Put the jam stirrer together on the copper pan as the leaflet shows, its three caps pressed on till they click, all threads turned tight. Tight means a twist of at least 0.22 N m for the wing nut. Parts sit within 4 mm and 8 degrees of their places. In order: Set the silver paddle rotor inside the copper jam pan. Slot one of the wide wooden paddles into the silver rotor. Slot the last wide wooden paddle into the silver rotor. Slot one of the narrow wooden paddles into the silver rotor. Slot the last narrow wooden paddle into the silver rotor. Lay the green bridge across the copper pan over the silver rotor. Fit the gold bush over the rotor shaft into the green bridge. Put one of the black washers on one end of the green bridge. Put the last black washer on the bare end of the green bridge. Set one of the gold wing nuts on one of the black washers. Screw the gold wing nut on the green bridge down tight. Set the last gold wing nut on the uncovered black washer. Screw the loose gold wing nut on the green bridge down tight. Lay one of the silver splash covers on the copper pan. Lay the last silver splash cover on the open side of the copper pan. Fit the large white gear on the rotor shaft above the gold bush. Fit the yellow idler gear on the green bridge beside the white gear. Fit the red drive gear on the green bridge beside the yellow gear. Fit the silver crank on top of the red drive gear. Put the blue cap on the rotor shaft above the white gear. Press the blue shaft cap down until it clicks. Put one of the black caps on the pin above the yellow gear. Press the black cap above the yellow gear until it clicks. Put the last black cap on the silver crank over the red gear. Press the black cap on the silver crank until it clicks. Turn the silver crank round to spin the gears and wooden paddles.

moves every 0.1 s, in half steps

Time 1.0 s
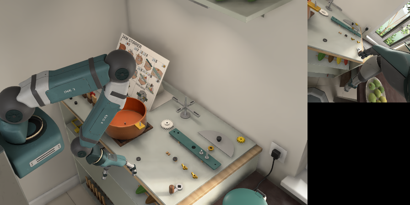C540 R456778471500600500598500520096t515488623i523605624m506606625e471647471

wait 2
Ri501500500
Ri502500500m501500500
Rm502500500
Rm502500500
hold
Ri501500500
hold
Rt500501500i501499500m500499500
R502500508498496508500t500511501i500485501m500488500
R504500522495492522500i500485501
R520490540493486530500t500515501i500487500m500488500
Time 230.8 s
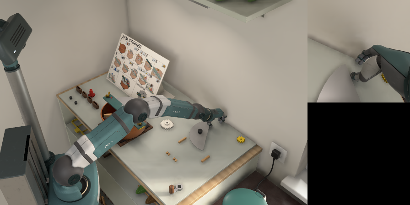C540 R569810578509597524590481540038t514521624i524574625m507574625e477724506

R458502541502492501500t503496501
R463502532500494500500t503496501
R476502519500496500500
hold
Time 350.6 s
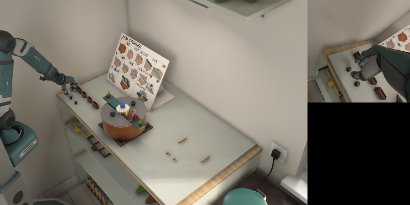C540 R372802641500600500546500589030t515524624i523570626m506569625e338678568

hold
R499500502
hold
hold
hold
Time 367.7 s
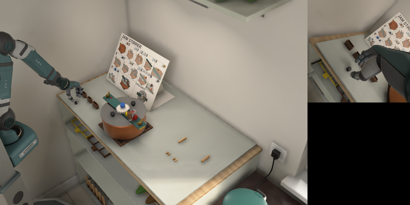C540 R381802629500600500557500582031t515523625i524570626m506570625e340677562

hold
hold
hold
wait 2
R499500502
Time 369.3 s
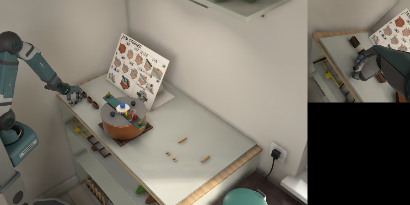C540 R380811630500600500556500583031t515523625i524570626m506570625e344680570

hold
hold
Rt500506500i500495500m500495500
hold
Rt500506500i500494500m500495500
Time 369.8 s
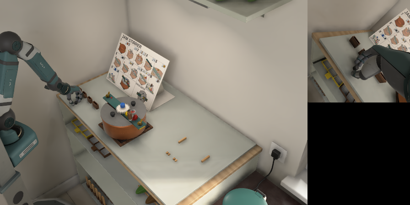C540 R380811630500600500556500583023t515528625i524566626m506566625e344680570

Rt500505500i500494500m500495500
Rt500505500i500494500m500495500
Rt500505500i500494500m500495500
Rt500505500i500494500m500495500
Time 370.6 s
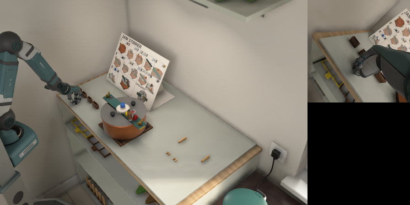C540 R380811630500600500556500583009t515533625i524556626m506559626e344680570

Ri499497498m500496498
R513484489500504500500i499495498m500494498
R535452473500512500500i499494498
R557430453500518500500
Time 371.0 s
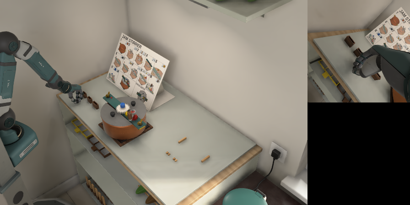C540 R384805626500600500560500580007t515535624i524557626m507559626e343678566

R572428441500524500500t502511497m499494497
R580436434498526499500t502512496i498494498m499493497
R585440434498528499500t502514496i498493498
R587440431500528500500m500493497
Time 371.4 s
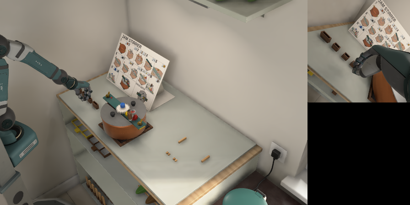C540 R400792614500600500574500568007t515535624i524557626m506558626e339674553

R585440430500528500500
R588442429498526499500i498492497
R589446427498526499500
R592452424498526499500
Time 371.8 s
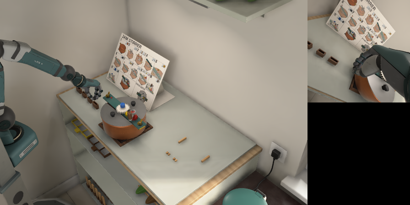C540 R417780601500600500585500552007t515535625i524556626m506558626e336672546

R593458423500526500500
R594464421500526500500
R594468421500526500500
R595470419498524499500
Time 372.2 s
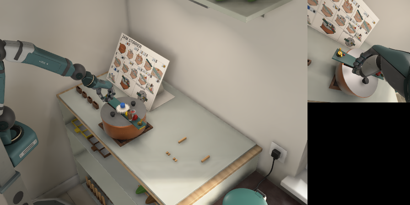C540 R435773586499600501593500536007t515535625i524556626m506558626e339673545

R595472419498522499500
R595472419498522499500
R595474419501522498500
R595474419501520498500
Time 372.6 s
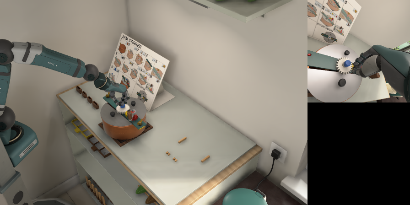C540 R454767571500600501598500521007t515535625i524556626m506558626e348675544

R592474420498518499500
R573480435498514499500
R538490463
R511498488
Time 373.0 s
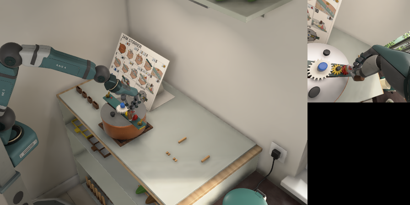C540 R466764561500600500599500514007t515535625i524556626m506558626e356678542

hold
hold
hold
hold
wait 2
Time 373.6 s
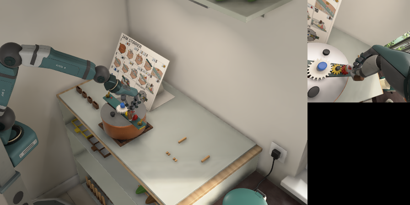C540 R466764561500600500599500514007t515535625i524556626m506558626e356678542

R507508508
R509516516501498498500
R509518514
R503516506
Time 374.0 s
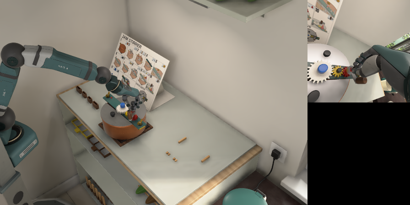C540 R467766563501600500599499514007t515535625i524556626m506558626e358679543

R499516502
R500516500
R500510500
hold
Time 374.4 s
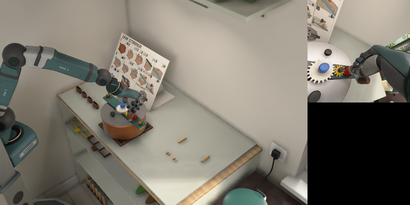C540 R467769563501600500599499515007t515535625i524556626m506558626e360680543

hold
hold
Rt501508498i499497499m500497499
Rt499500500i500499500m500499500
Rt500498500i500502500m500502500
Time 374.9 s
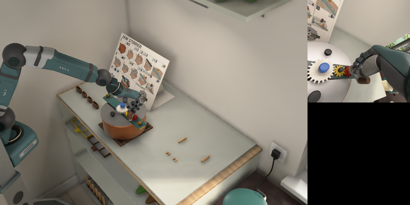C540 R467769563501600500599499515008t515534625i524557626m507558626e360680543

Rt500496500i500504500m500504500
Rt500491499i501512499m500511499
Rt500488499i501515499m500513499
Rt500492500i500511500m500508500
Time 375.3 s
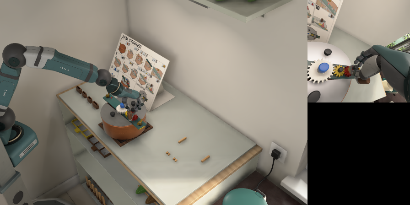C540 R467769563501600500599499514025t515526625i525566625m507567625e360680543

Rt500497500i499504500
hold
hold
R502488501t500501500i500499500
R504466500
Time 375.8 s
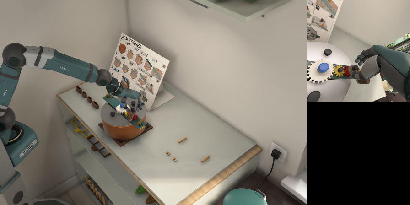C540 R467769563501600500599499514032t515523625i524570625m507570626e359679543

R515456497501500498500
R535468494499502497500
R540486494
R525496495
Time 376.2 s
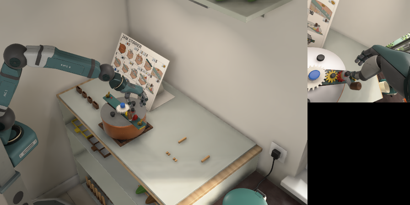C540 R473762562502600500599498514031t515524625i524570625m507570626e361680543

hold
R498498499
hold
R500506504
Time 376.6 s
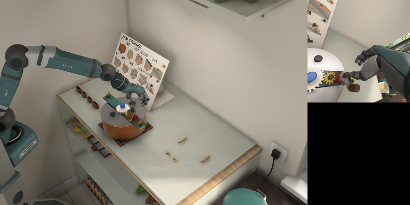C540 R474762562502600500599498514031t515524625i524570625m507570626e362681543

R497512510500498500500
R495518513
R498520508
R501522503
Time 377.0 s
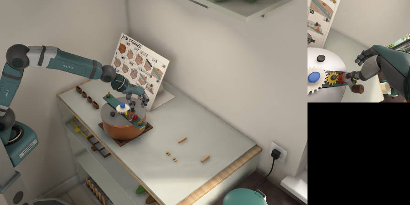C540 R473765564502600500599498515031t515524625i524570625m507570626e363681543

R500526500
R499532502
R500542500
R501546498
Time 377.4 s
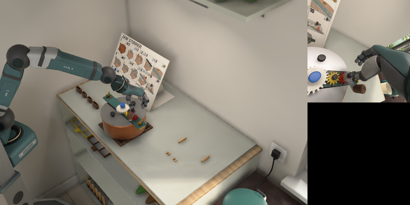C540 R473766564502600500599498515031t515524624i524570625m507570626e364682544

hold
R503544499t499499501
hold
hold
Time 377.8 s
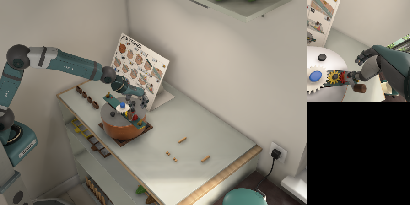C540 R473766564501600500599499515030t515525623i524570625m507570626e364682544

R504520500t500498502
R505504498
R505510498t500497502
R499522497
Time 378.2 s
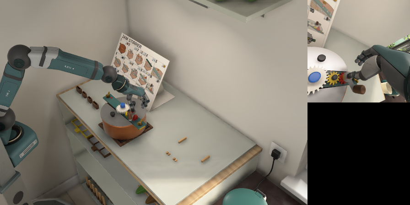C540 R473766564501600500599499515032t515523625i524570625m507570626e364682544

R498536499
R501542498t500498500
R501522498
R498500499
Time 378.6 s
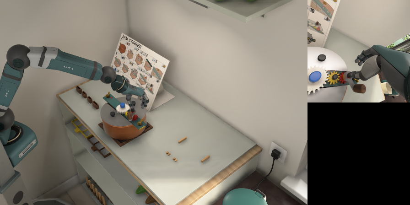C540 R473766564501600500599499515030t515525624i524570625m507570626e364682544

R481492497
R461492493
R463510494t500500499
R483532498t500501499
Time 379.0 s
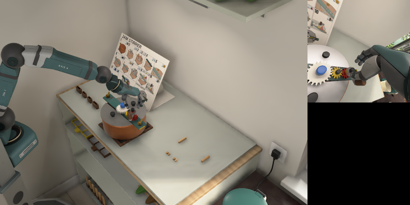C540 R467766563502600500599498515033t515522625i524570625m507570626e358679543

R498530499
R500512500t500501500
R498500499500500500500
hold
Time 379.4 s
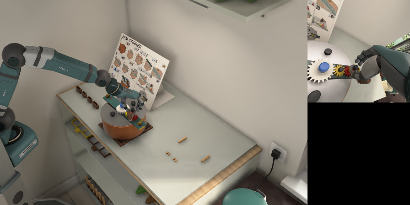C540 R467770563502600500599498515031t515524624i524570625m507570626e359679543

hold
hold
Rt500505500i500495500m500494500
hold
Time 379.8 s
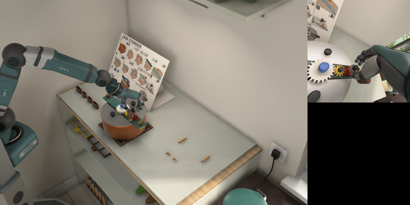C540 R467770563502600500599498515030t515524624i524569625m507569626e359679543

Ri500495500m500494500
Rt500504500i500495500m500494500
Rt500504500i500495500m500494500
Ri500495500m500494500
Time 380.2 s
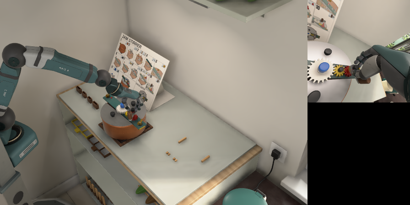C540 R467770563502600500599498515017t515530624i524562625m507561626e359679543

Rt500504500i500495500m500494500
Rt500504500i500495500m500494500
Rt500504500i500495500m500496500
Rt500502500i500499500m500498499
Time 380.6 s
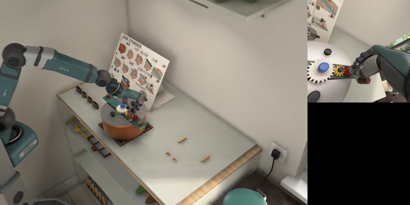C540 R467770563502600500599498515009t515532625i524558626m507557627e359679543

Rt500506498i499498499m500496498
Rt500507497i499497498m499496497
Rt500509497i499495498m499494497
R500496500
R500494500t501507499m500495499
Rt501506499i499496499
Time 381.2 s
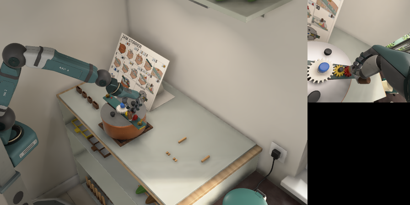C540 R467770563502600500599498515008t515533624i524557625m506556626e359679543

hold
Rt501508498
Rm500495497
Rt500504499i500498500m500497499
Rt500499500i501500500m499500500
Rt500498500i500502500m500502500
Rt500496500i500504500m500504500
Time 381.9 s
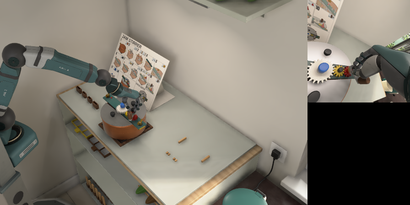C540 R467769563502600500599498515012t515531625i524559626m506557627e359679543

Rt500490500i500511500m500514499
Ri500511500m500515499
Rt500495500m500510499
Rm500503499
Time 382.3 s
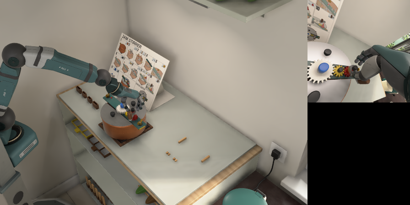C540 R467769563502600500599498515032t515523625i524570626m506571626e359679543

hold
hold
R510484490500502500500
R527454471499506502500
R542454455501510503500
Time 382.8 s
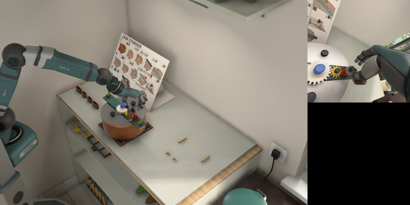C540 R469765560501600500599499513032t515523625i524570626m506570625e360679542

R550486445501512503500
R530516452499510502500
R493522471
R457514495500500500500
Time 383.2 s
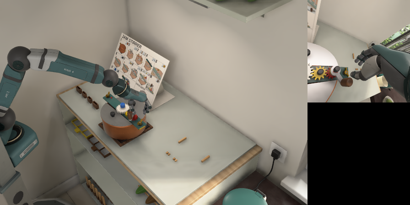C540 R475765552500600500600500507032t515523625i524570626m506570625e363681540

R440504516500496500500
R443502535500492500500
R454500553500488500500
R473500567500486500500
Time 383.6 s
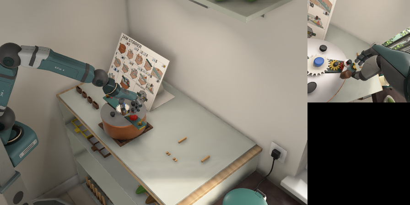C540 R464766558500600500599500512031t515524625i524570626m506570625e355678541

R495500574500486500500t500500499
R517502570500486500500
R539500564500490500500
R554500547500494500500
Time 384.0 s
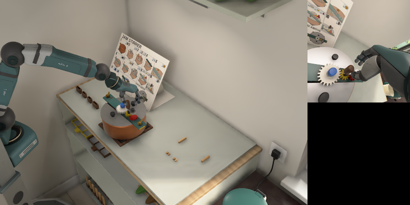C540 R466766571500600500598500521031t514524624i524570626m506570625e359679545

R567500527
R568502500500504500500
R565500476500508500500
R554500454500510500500
